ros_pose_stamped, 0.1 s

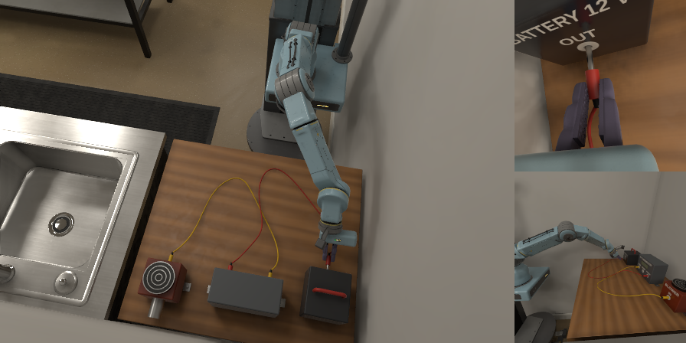R 829 181 46, 72 10 -68, -2 -99 -16, 12. Base. Camera 1098 -10 1129, -42 -5 -90, -17 98 2
pose: {position: {x: 0.8293, y: 0.1806, z: 0.0456}, orientation: {x: -0.916, y: 0.042, z: -0.392, w: 0.072}}
gripper: {position: 0.0120}
base: {forward: 0.0000, left: 0.0000, turn_left: 0.000}

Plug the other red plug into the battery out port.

pose: {position: {x: 0.8388, y: 0.1802, z: 0.0466}, orientation: {x: -0.916, y: 0.042, z: -0.392, w: 0.073}}
gripper: {position: 0.0000}
base: {forward: 0.0001, left: 0.0000, turn_left: 0.000}
